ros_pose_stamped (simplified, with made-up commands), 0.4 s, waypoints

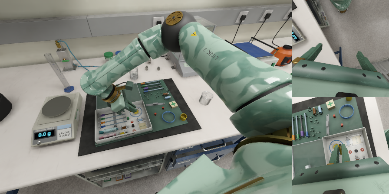R 461 -176 74, -16 -53 -83, -96 29 -1, 9. L 342 382 237, 0 0 -100, -57 82 0, 110. Base. Camera 149 -43 508, 57 -37 -73, -54 -84 0
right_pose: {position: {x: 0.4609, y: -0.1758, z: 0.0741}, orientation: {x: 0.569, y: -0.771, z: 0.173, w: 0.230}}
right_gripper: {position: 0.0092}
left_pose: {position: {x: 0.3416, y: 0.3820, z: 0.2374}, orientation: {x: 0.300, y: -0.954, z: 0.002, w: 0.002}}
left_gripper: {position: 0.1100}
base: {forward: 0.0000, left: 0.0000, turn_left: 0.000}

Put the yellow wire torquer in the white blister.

right_pose: {position: {x: 0.4162, y: -0.1046, z: 0.0710}, orientation: {x: 0.572, y: -0.770, z: 0.169, w: 0.225}}
right_gripper: {position: 0.0069}
left_pose: {position: {x: 0.3412, y: 0.3819, z: 0.2377}, orientation: {x: 0.300, y: -0.954, z: 0.002, w: 0.002}}
base: {forward: 0.0001, left: -0.0001, turn_left: 0.001}
